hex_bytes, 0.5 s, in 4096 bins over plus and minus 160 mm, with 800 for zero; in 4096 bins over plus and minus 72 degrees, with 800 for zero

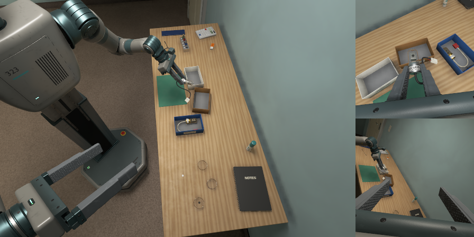R -154 416 132, 63 32 71, 77 -42 -48, 128. L 15 838 726, 58 80 -17, -28 0 -96, 29. Camera 1864, -1 87 49, 100 1 0

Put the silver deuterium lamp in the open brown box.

7FC7FE7F2800800800000A8C83097794A7FD64AD02
